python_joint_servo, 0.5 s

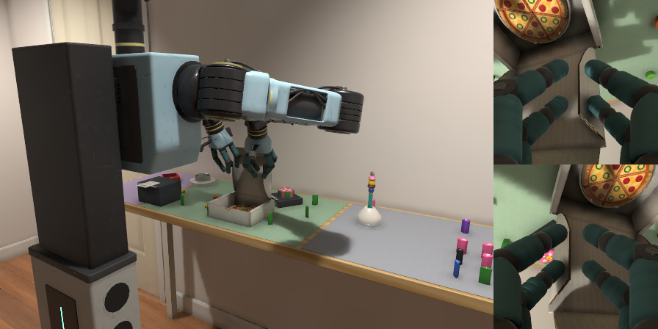R joints 78 38 -87 114 -119 76 148, 481 -61 958, 35 14 -93, -35 94 1, 12, tips 19 -14 131, 19 14 131, -19 14 131, -19 -18 132. L joints 75 37 -84 113 -120 78 145, 484 63 957, 34 -14 -93, 36 93 -1, 12, tips 19 15 131, 19 -14 131, -19 -14 131, -19 19 132. Torso joints 731. Base. Camera -497 -674 1245, 81 55 -22, 56 -83 -1
right.servo_j([1.361, 0.657, -1.527, 1.983, -2.076, 1.333, 2.582])
right.gripper.move(0.012)
right.move_thumb(0.019, -0.014, 0.131)
right.move_index(0.019, 0.014, 0.131)
right.move_middle(-0.019, 0.014, 0.131)
right.move_ring(-0.019, -0.018, 0.132)
left.servo_j([1.308, 0.652, -1.469, 1.969, -2.094, 1.365, 2.538])
left.gripper.move(0.012)
left.move_thumb(0.019, 0.015, 0.131)
left.move_index(0.019, -0.014, 0.131)
left.move_middle(-0.019, -0.014, 0.131)
left.move_ring(-0.019, 0.019, 0.132)
torso.move(0.731)
base.move(0.000, 0.000, 0.000)

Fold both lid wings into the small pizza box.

right.servo_j([1.342, 0.769, -1.459, 1.761, -1.571, 1.209, 1.209])
right.gripper.move(0.018)
right.move_thumb(0.019, -0.017, 0.131)
right.move_index(0.019, 0.017, 0.131)
right.move_middle(-0.019, 0.017, 0.131)
right.move_ring(-0.019, -0.016, 0.131)
left.servo_j([1.299, 0.755, -1.404, 1.743, -1.598, 1.246, 1.198])
left.gripper.move(0.019)
left.move_thumb(0.019, 0.018, 0.131)
left.move_index(0.019, -0.017, 0.131)
left.move_middle(-0.019, -0.018, 0.131)
left.move_ring(-0.019, 0.017, 0.130)
